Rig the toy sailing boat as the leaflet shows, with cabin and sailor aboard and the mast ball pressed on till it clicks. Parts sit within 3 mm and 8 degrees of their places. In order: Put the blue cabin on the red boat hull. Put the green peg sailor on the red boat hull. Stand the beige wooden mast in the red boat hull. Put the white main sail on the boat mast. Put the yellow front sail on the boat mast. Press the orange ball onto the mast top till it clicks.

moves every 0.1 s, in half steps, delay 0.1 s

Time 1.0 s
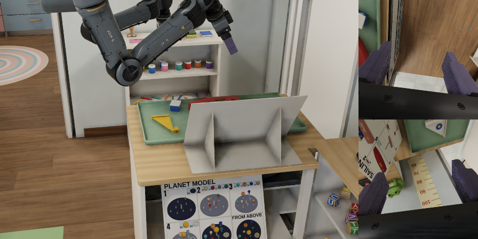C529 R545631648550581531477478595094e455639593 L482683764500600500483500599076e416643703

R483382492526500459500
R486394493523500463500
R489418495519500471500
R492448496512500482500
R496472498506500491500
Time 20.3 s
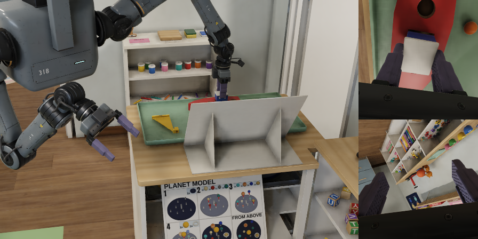C529 R463671529575554462561468572094e366707578 L548724723499600500517500401043e508590708

L500510500
L500512500
L500512500
L500510500
L500506500
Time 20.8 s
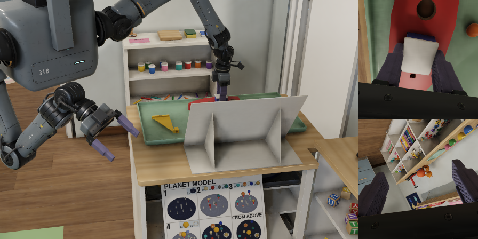C529 R463671529575554462561468572094e366707578 L548728723499600500517500401043e509592709

hold
hold
L500502500500498500519
hold
hold
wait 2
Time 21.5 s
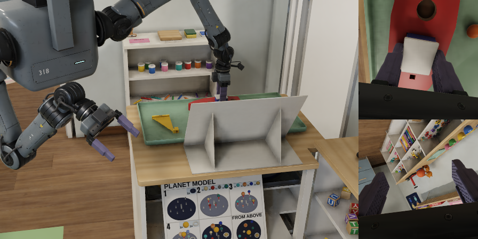C529 R463671529575554462561468572094e366707578 L548728723500600500517500402058e509593709

hold
L500496500
L500490500
L495480496
L488470486
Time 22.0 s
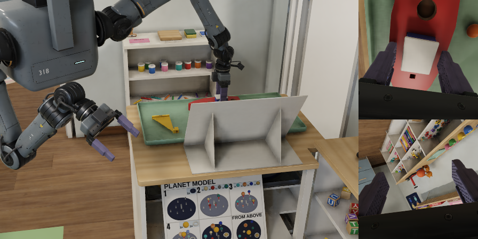C529 R463671529575554462561468572094e366707578 L548727723499600500517500402062e508591709

L473470467
L456476448
L440484427
L429490415e487462477
L423494409
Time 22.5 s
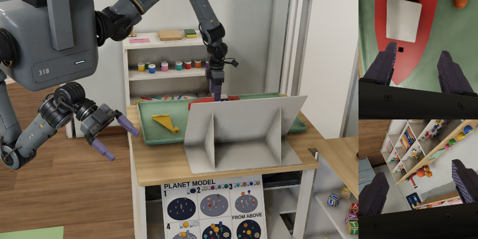C529 R463671529575554462561468572094e366707578 L537720709500600500517500402062e504580704

L422496408
L430498412
L439502426
L454508444
L470514465
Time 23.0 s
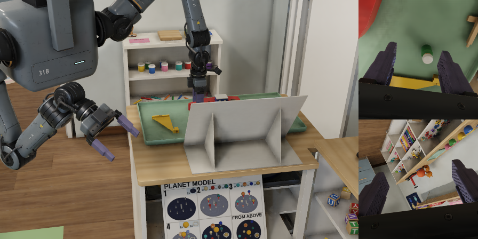C529 R463671529574554461561468572094e366707578 L518720687500600500517500402062e504578702

L483514482
L496510493
L499506498e507504496
hold
hold
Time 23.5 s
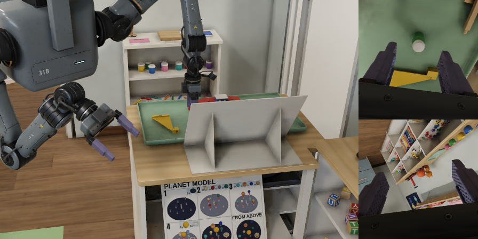C529 R463671529575554461561468572094e366707578 L515723683499600500518500402062e506580701

hold
L501510502500500500482
L501520502
L500532500
L499540498
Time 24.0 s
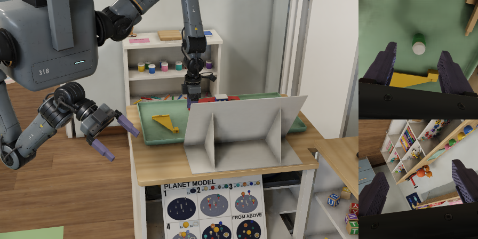C529 R463671529575554462561468572094e366707578 L515726683500600500517500402061e508584703

L499540498499500498500
L502534499
L500524500
L500512500
L500504500
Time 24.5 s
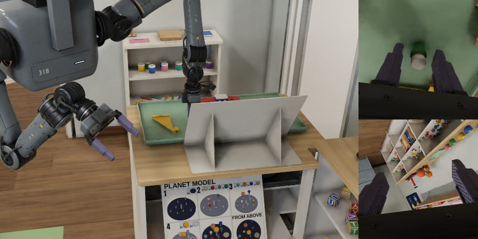C529 R463671529575554462561468572094e366707578 L515735683500600500517500402044e511593706

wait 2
L500500500500500500460
L500500500500500500460
L500500500500500500460
hold
L500500500500500500470
